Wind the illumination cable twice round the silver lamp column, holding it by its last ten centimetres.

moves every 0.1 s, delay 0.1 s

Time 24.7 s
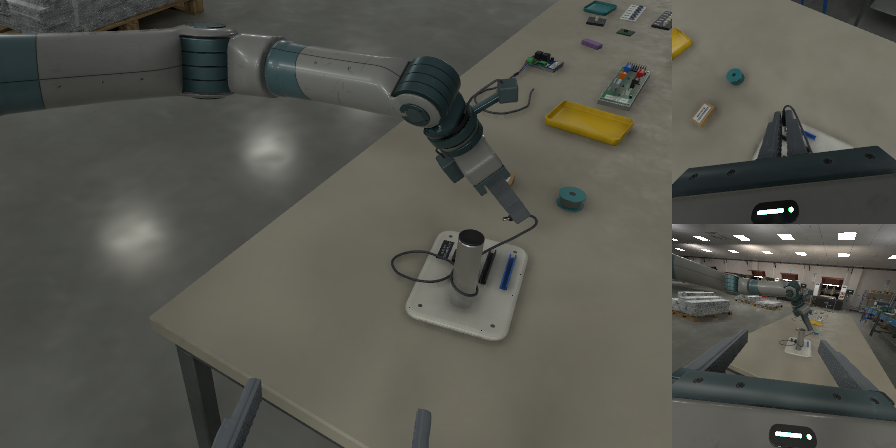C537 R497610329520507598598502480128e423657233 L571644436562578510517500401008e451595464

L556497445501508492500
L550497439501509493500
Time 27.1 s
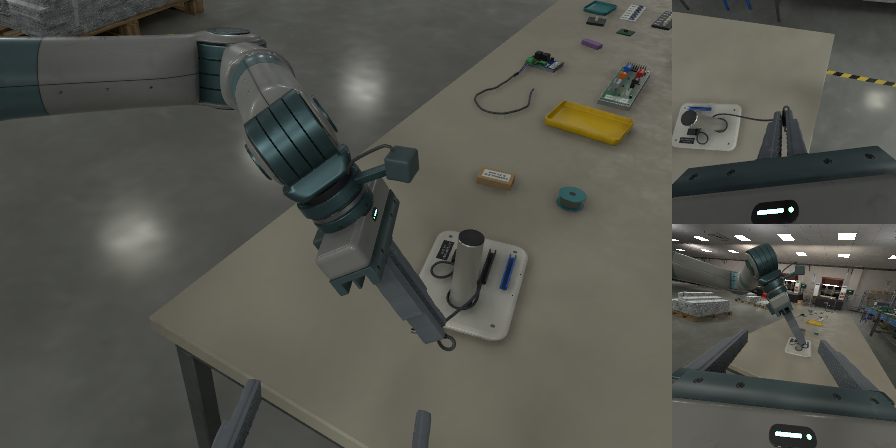C537 R497610328520507598598502480128e423657233 L521631368555583488479500402008e458591454

L429525520501499505500
L432525528501497505500
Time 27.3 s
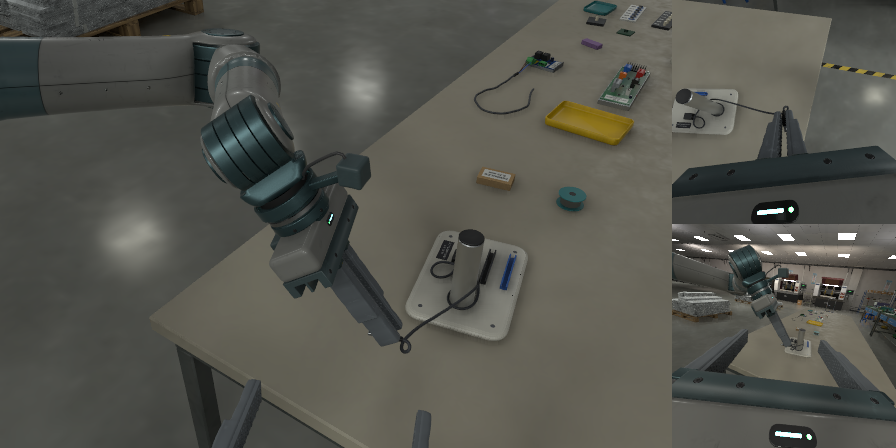C537 R497610328520507598598502480128e423657233 L509635370553584488478500402008e455593458

L437521539501494506500
L443518549501491506500
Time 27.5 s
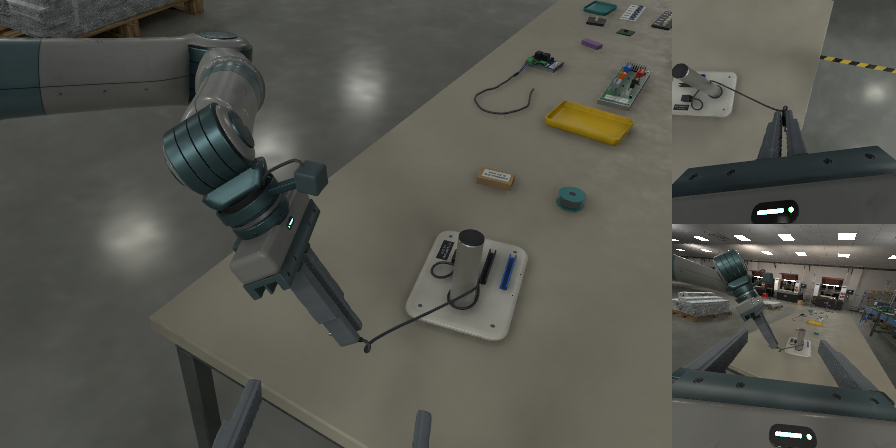C537 R497610328520507598598502480128e423657233 L498639374551585490480500402008e452596462

L452512560501488507500
L461509567501485506500
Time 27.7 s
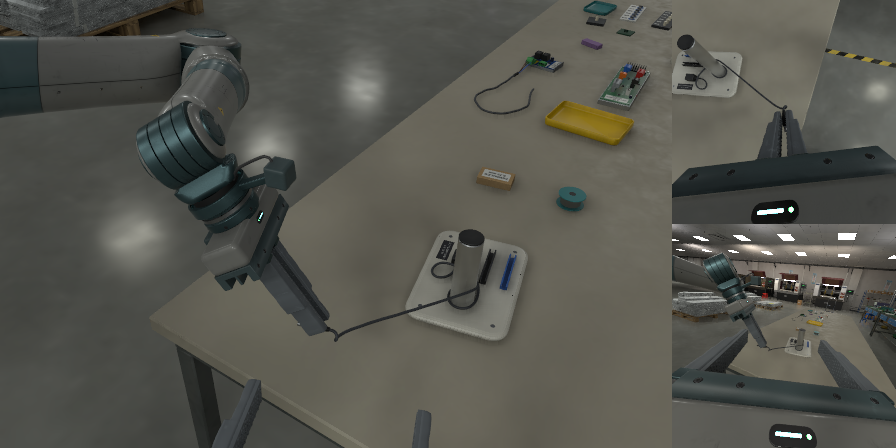C537 R497610328520507598598502480128e423657233 L489642382549587492485500401008e447597468

L472505573501483505500
L480503576501482504500
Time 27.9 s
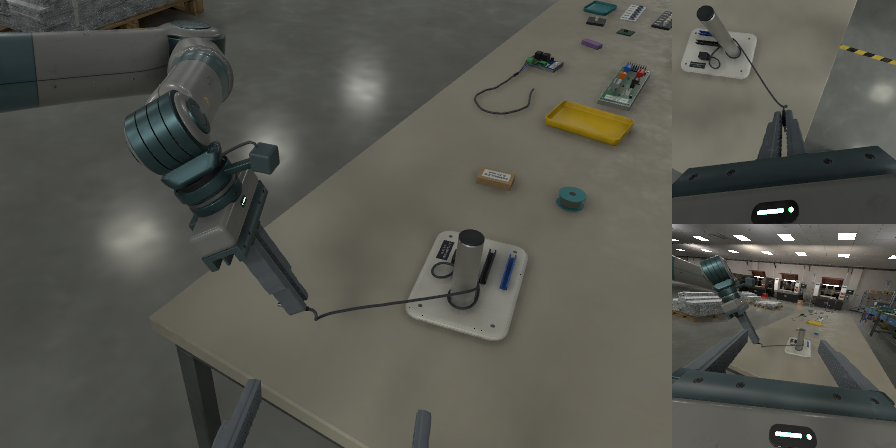C537 R497610328520507598598502480128e423657233 L483643393547588496493500400008e440597476

L490501577500481502500
L499499578500481500500
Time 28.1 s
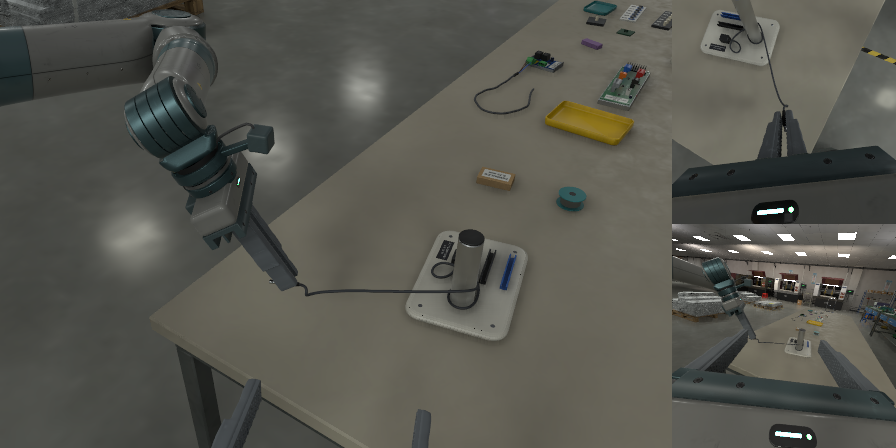C537 R497610329520507598598502480128e423657233 L480644405545589501503500400008e431596484

L509499577501481497500
L517499575501483496500
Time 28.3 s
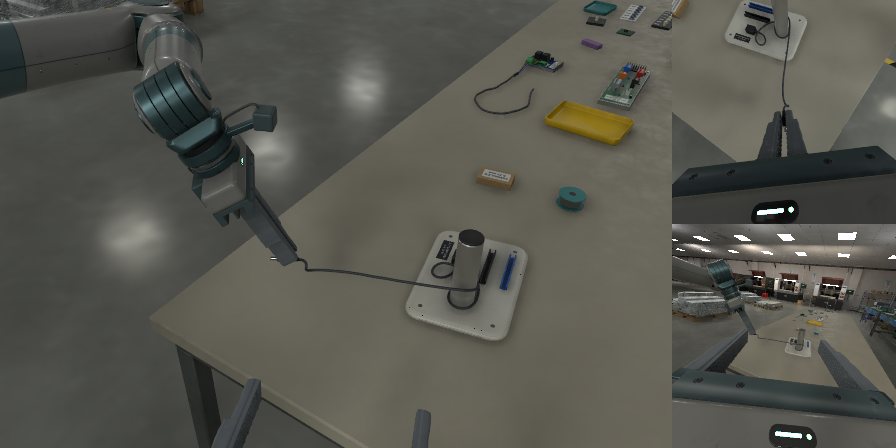C537 R497610329520507598598502480128e423657233 L480644418545589506514499401008e422594491

L525499572502484495500
L533498569502486495500
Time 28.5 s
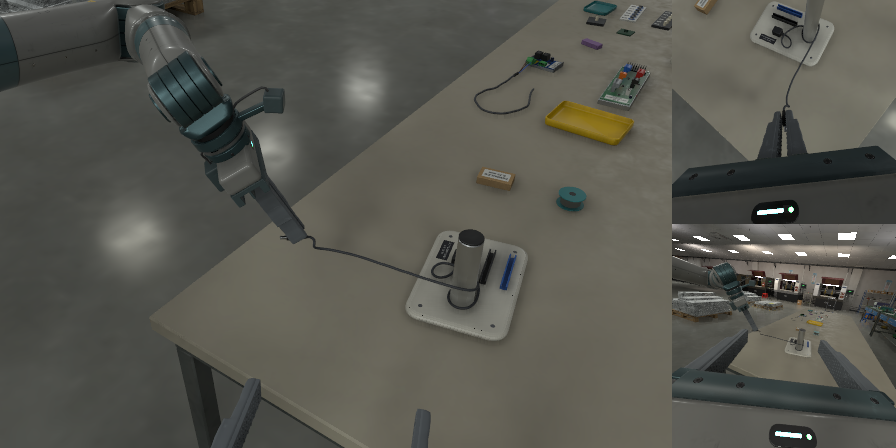C537 R497610329520507598598502480128e423657233 L483644430546588511524499403008e414592496

L542498563502488495500
L549498558502489495500
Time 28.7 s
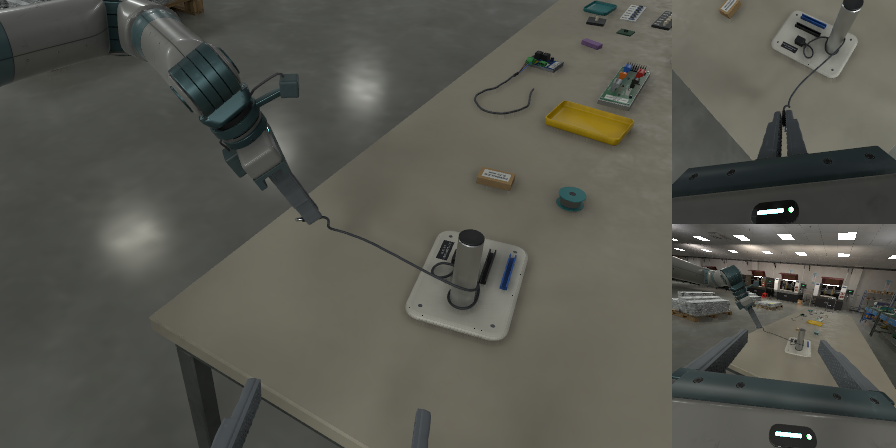C537 R497610329520507598598502480128e423657233 L489644441547587515531500405008e408591499

L556498550502491495500
L562498543502492495500
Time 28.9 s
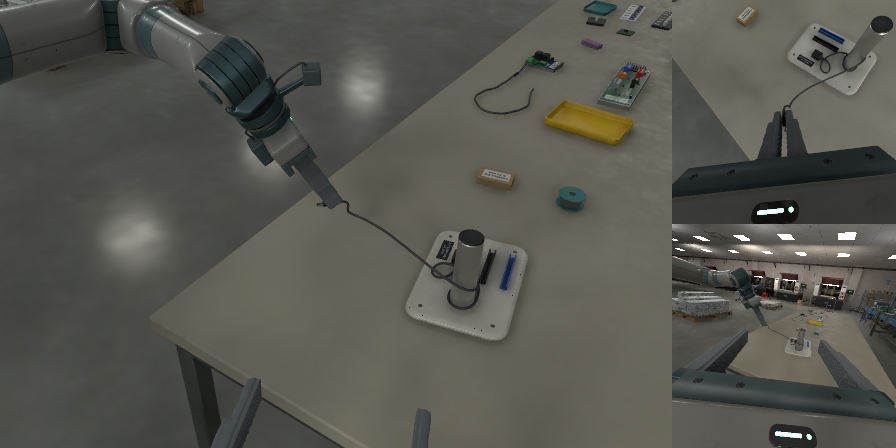C537 R497610329520507598598502480128e423657233 L499644453548586519538500408008e407590500

L567498533503493495500
L570497524503493495500e541506478
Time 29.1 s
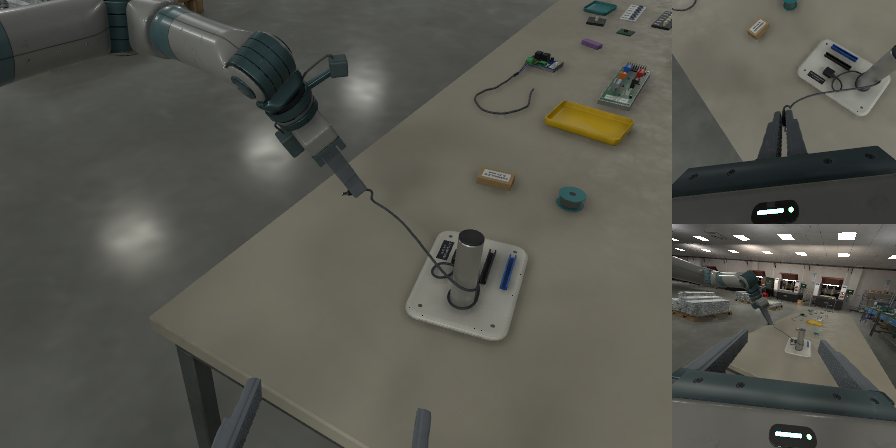C537 R497610329520507598598502480128e423657233 L510644460549584522542499409008e411591498

L573497513503494496500e550506471
L574497504502494496500e555505465
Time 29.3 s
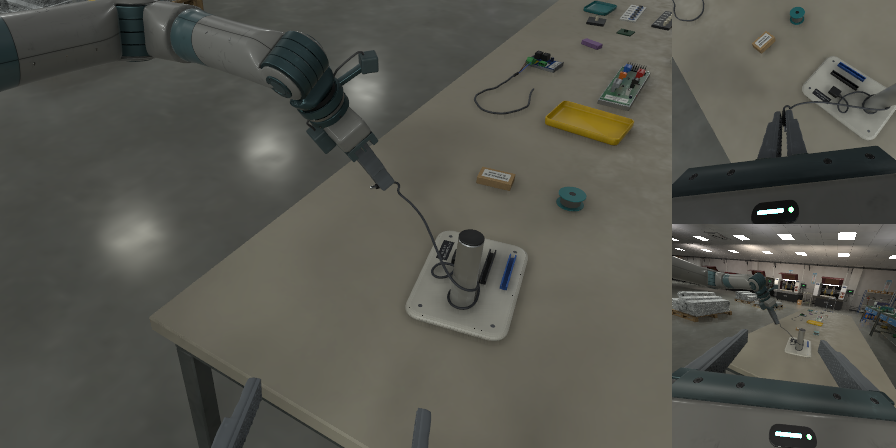C537 R497610329520507598598502480128e423657233 L519644463549583525545500411008e414592496

L574498493502494496500
L573497483502494496500
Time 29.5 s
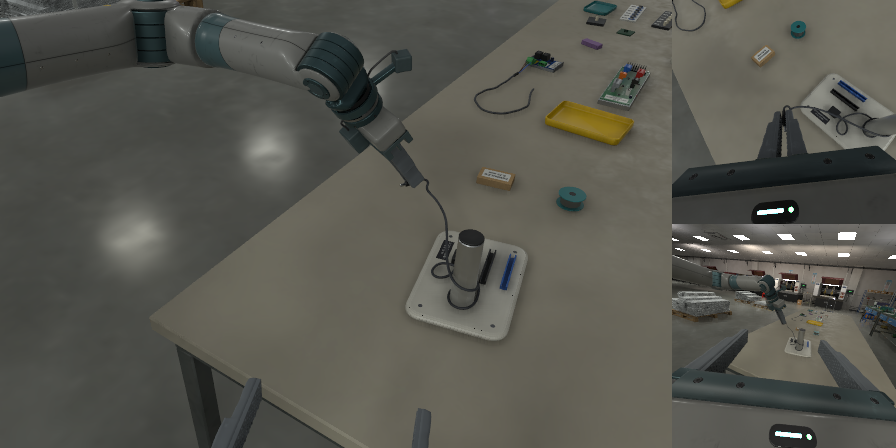C537 R497610329520507598598502480128e423657233 L531644464550583527548500412008e422592491

L569497471502495496500
L565497462503495496500
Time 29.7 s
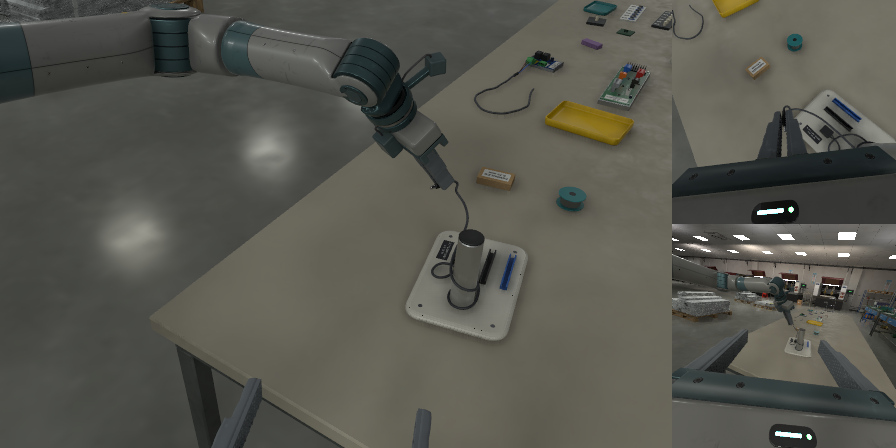C537 R497610329520507598598502480128e423657233 L542644461550582529551500414008e431593484

L559497452503494496500
L553497445503493496500
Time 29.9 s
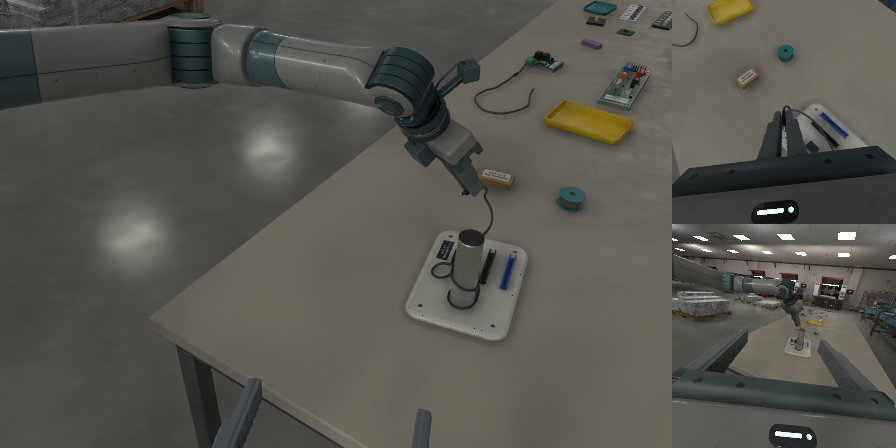C537 R497610329520507598598502480128e423657233 L553644456550580532553500415008e441594476

L546496438503493496500
L539497434502492497500
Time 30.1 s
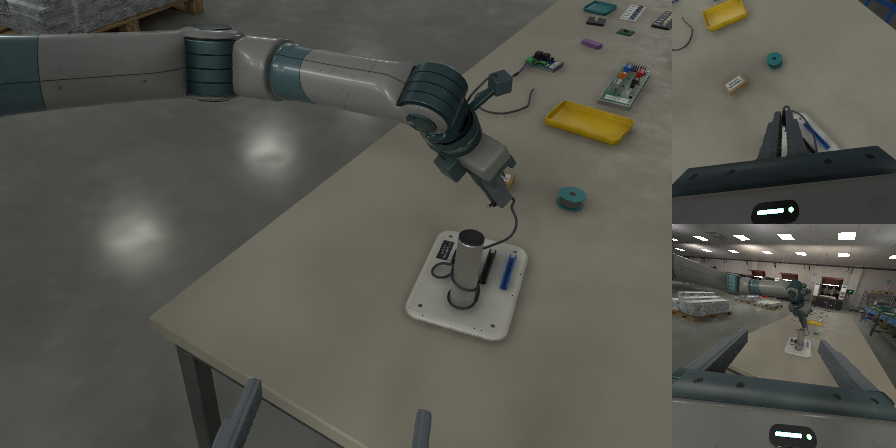C537 R497610329520507598598502480128e422657233 L562644448550579535557500418008e450594465

L532498430501492498500
L525498427501493499500
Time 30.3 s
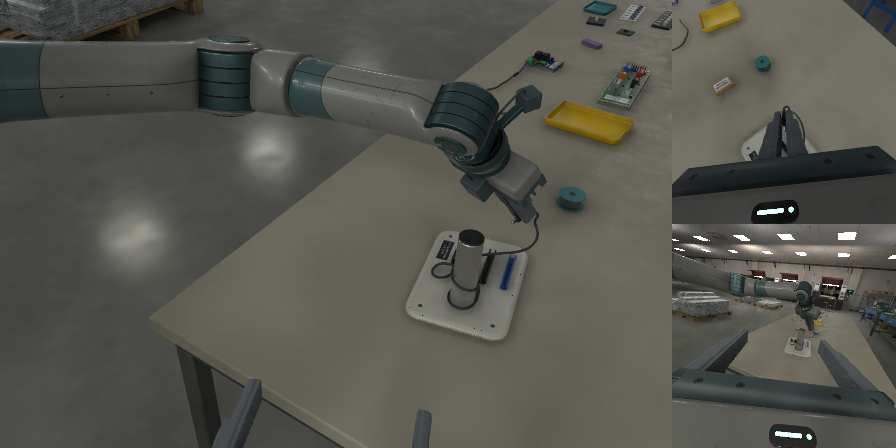C537 R497610329520507598598502480128e422657233 L568644437550578538561500420008e457594454

L516499425500495500500
L507503425
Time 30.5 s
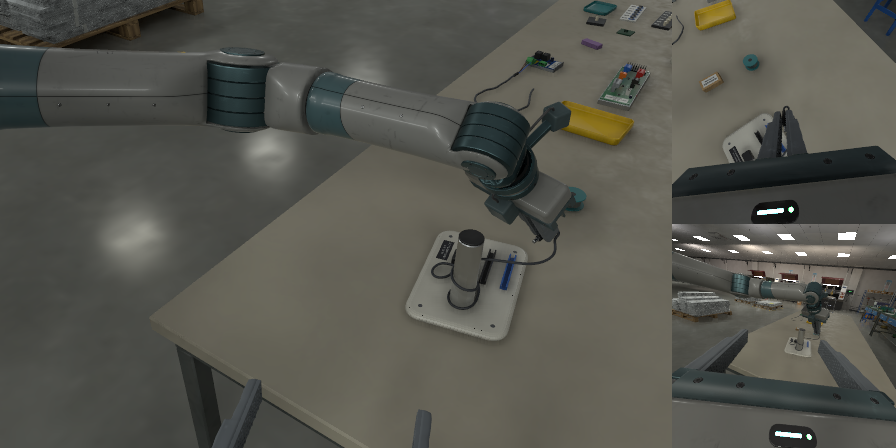C537 R497610328520507598598502480128e422657233 L573644426548578540564500423008e463594442

L497514430499500500500
L489529439499502501500
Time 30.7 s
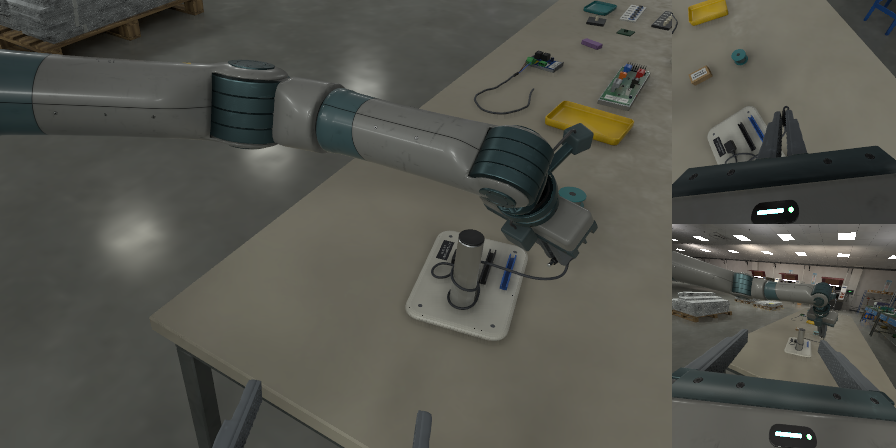C537 R497610328520507598598502480128e422657233 L574644414547578541565500424008e467593431

L485544455499503501500
L486552472e497527484
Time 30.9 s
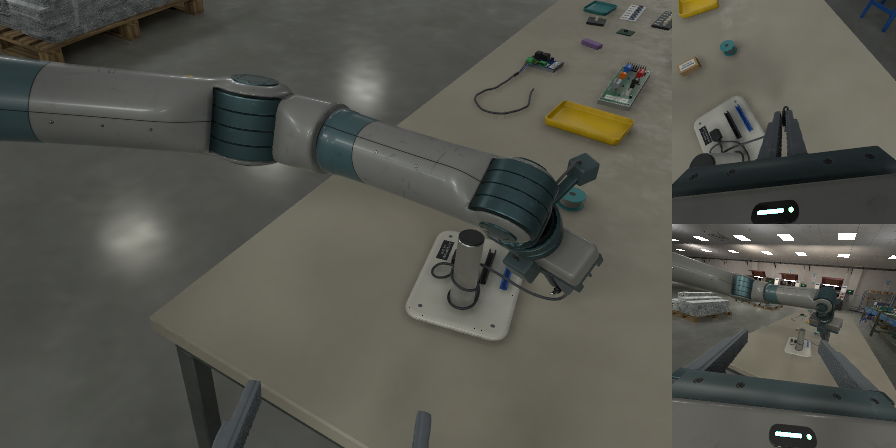C537 R497610328520507598598502480128e422657233 L572651402547579540564500423008e468598422

L490548487499502500500
L493539495
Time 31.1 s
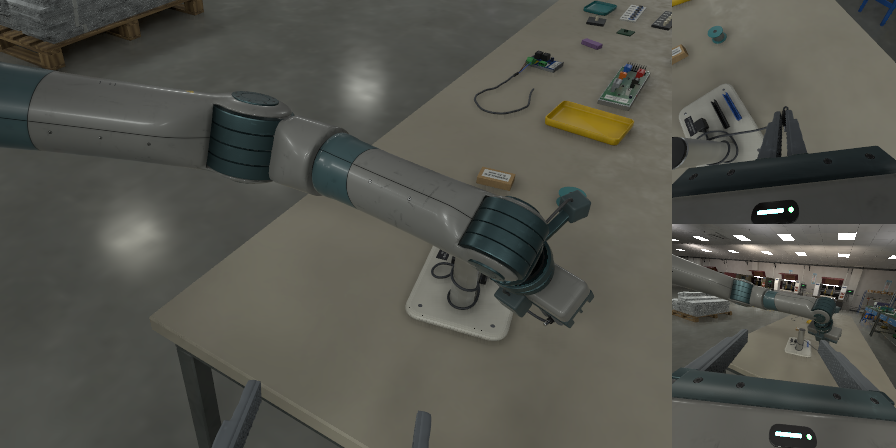C537 R497610328520507598598502480128e422657233 L570658399547579539563501423008e468600421

L496523498
L497511500
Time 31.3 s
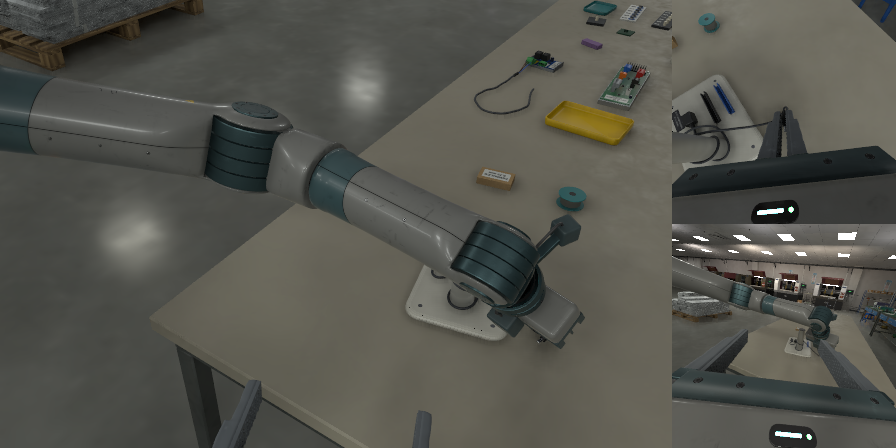C537 R497610328520507598598502480128e422657233 L569665398548579538563500422008e467604421

L498502500500500500500
hold
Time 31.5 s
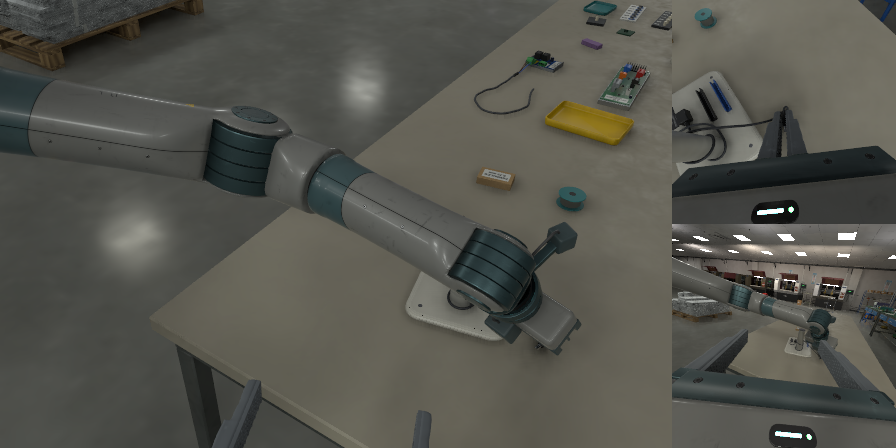C537 R497610328520507598598502480128e422657233 L569666398548579538563500422008e467605421

hold
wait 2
L499499501
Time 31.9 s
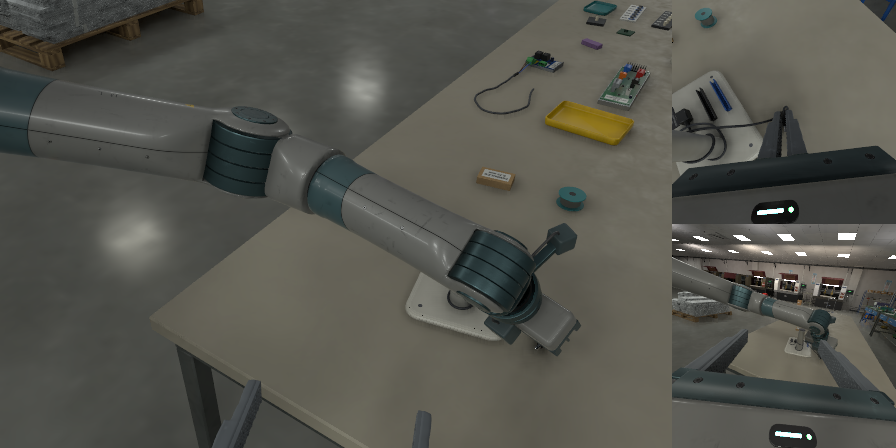C537 R497610328520507598598502480128e422657233 L569666398548579538563500422008e467605421

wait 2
L499499501500500500528
hold
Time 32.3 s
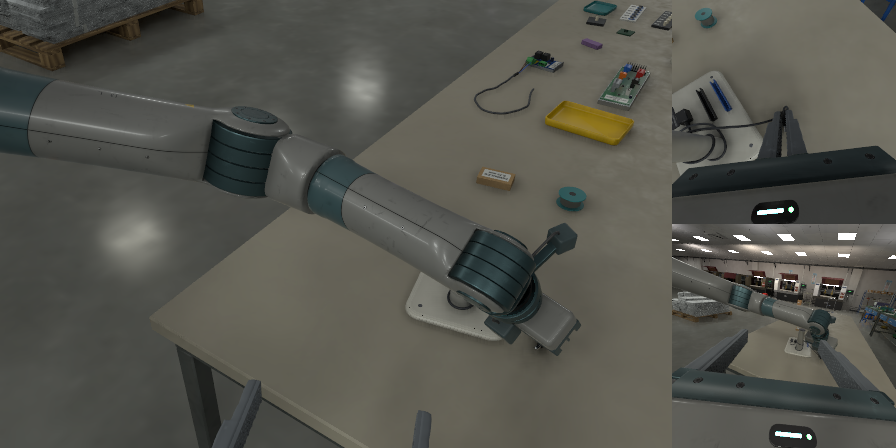C537 R497610328520507598598502480128e422657233 L569666398548579538563500422008e467605421

hold
hold
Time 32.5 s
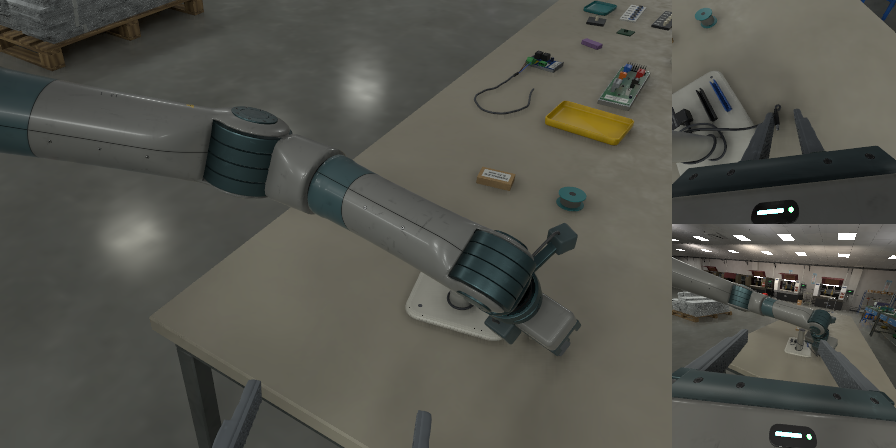C537 R497610328520507598598502480128e422657233 L569666398548579539563500422036e467605421

L497492499
L494481497
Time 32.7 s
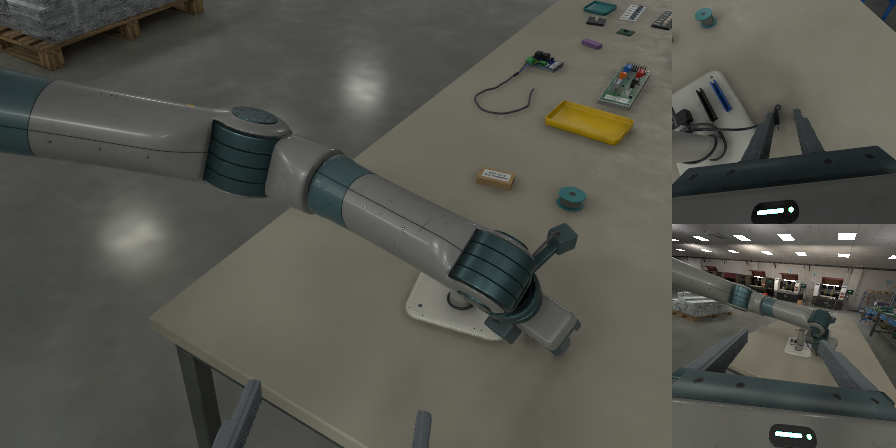C537 R497610328520507598598502480128e422657233 L569666398548579539563500422036e467605421

L490465492500500500506
L485451486
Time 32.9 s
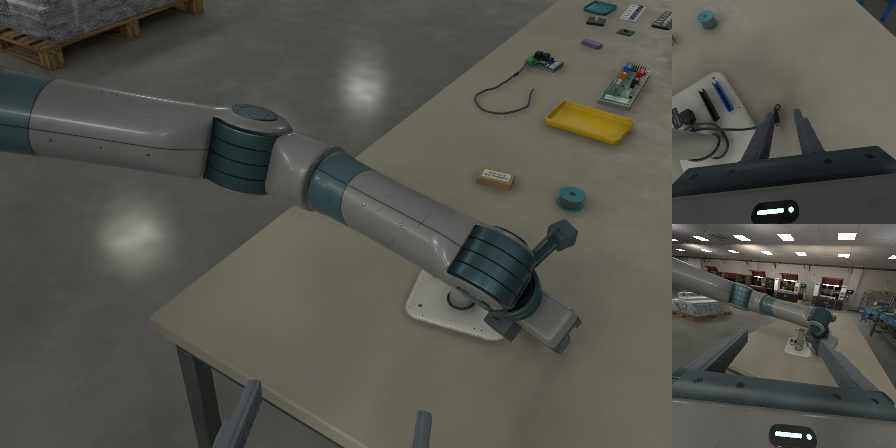C537 R497610328520507598598502480128e422657233 L568662397548579539563500422043e467603422

L482441480500500500506
L479436476
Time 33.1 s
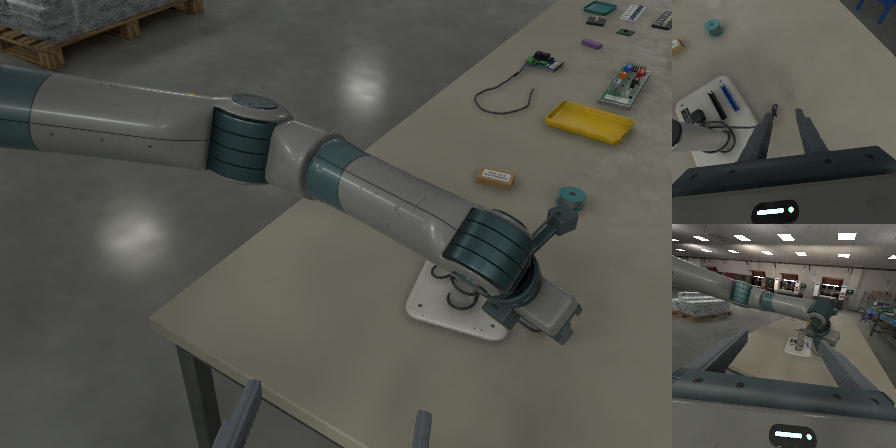C537 R497610328520507598598502480128e422657233 L566655395548579538562500422049e467602423

L478435472
L478436470
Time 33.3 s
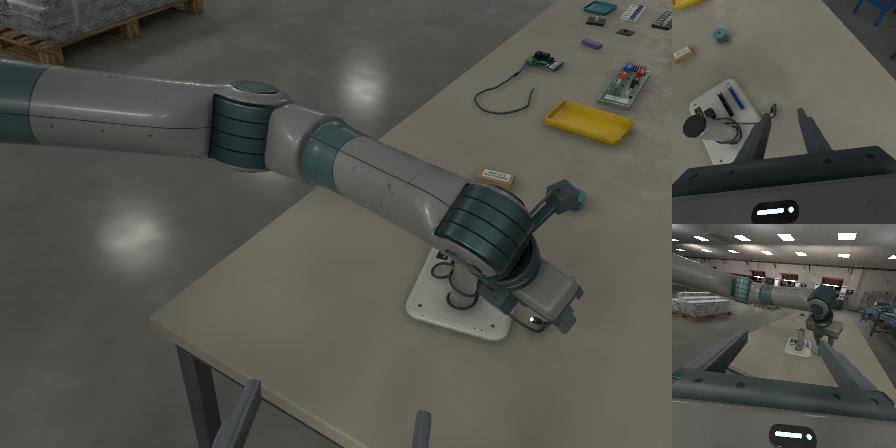C537 R497610328520507598598502480128e422657233 L563645391548579538562500422049e468597424

L479443470
L482452474
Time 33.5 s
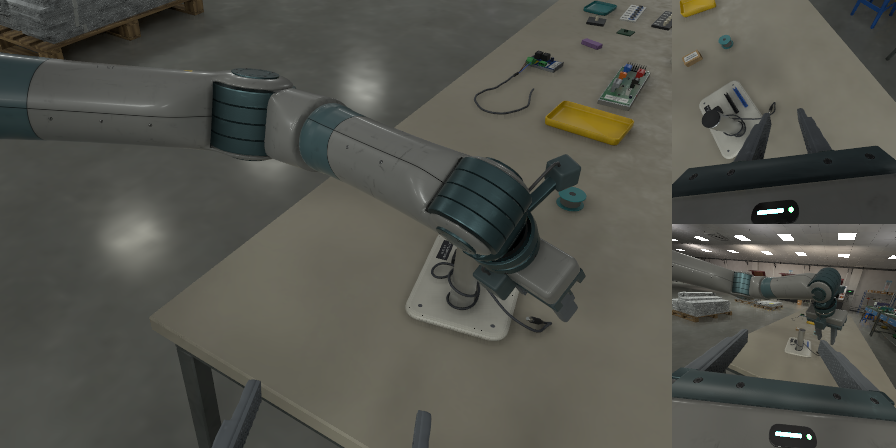C537 R497610328520507598598502480128e422657233 L559633385548579538562500422049e470591422

L486466481
L492480489
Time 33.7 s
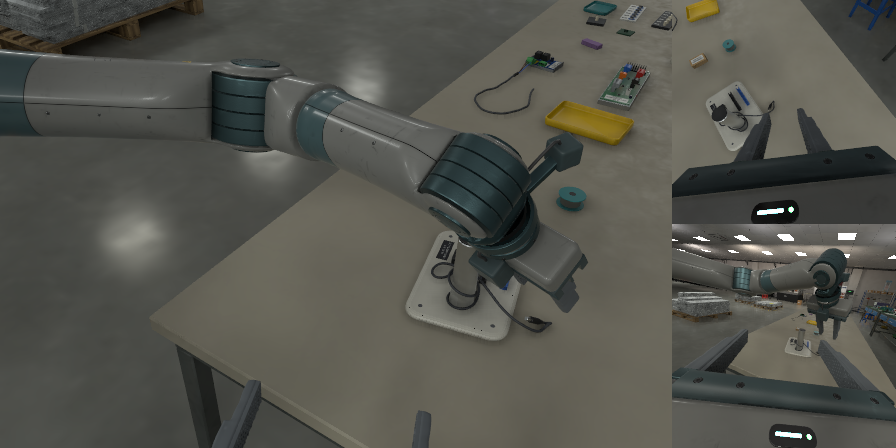C537 R497610328520507598598502480128e422657233 L557626381548579538562500422049e471587420

hold
L498497500
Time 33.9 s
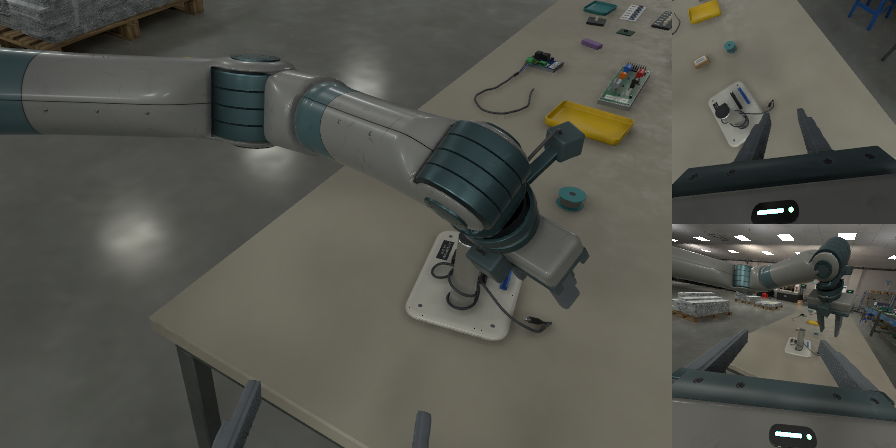C537 R497610328520507598598502480128e422657233 L556624380548579539563500422049e471587419

hold
hold
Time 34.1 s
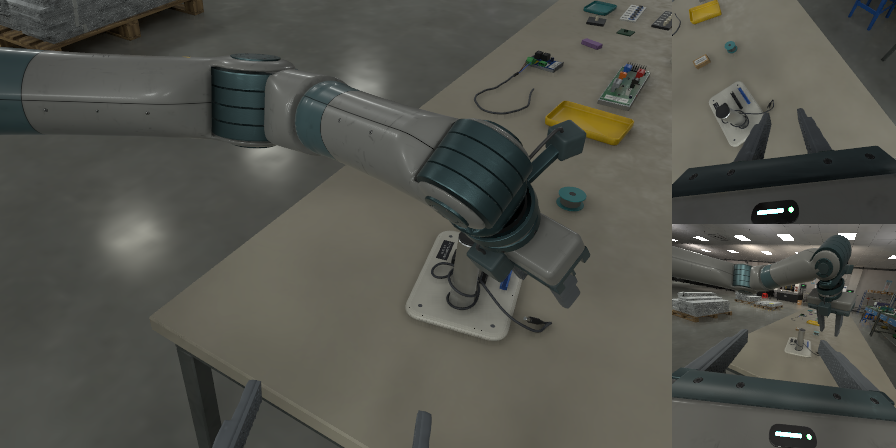C537 R497610328520507598598502480128e422657233 L556624380548579539563500422049e471586419

hold
hold
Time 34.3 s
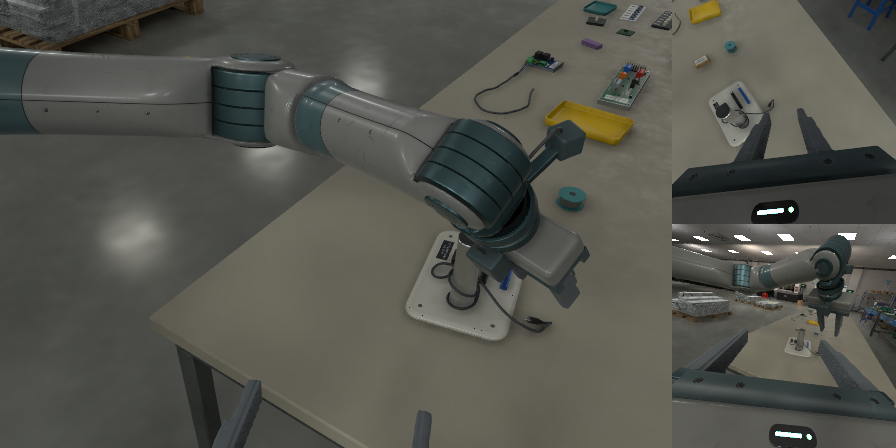C537 R497610328520507598598502480128e422657233 L556624380548579539563500422049e471586419

hold
hold
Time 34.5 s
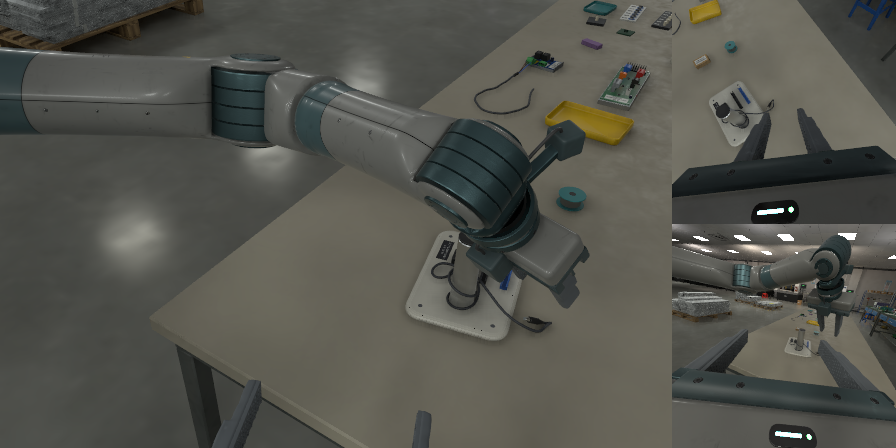C537 R497610328520507598598502480128e422657233 L556624380548579539563500422049e471586419

hold
hold
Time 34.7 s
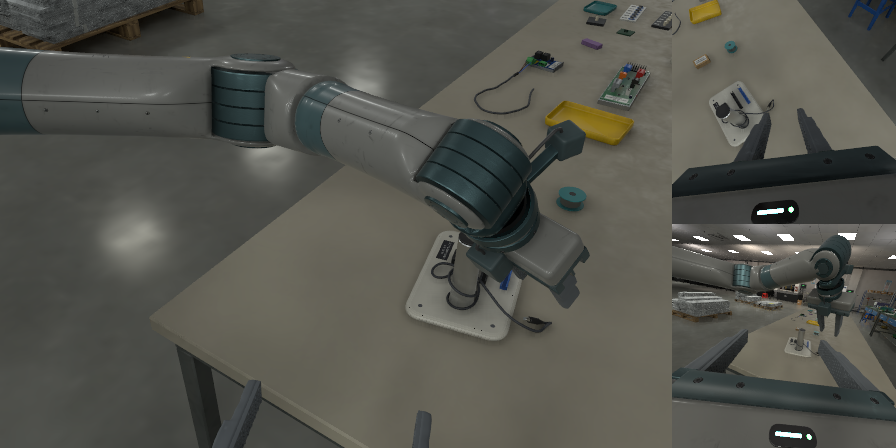C537 R497610328520507598598502480128e422657233 L556624380548579539563500422049e471586419

hold
hold
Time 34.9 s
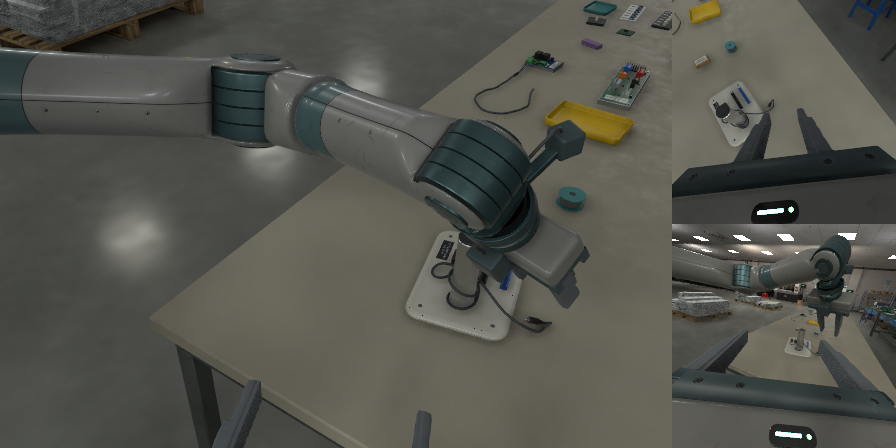C537 R497610328520507598598502480128e422657233 L556624380548579539563500422049e471586419

hold
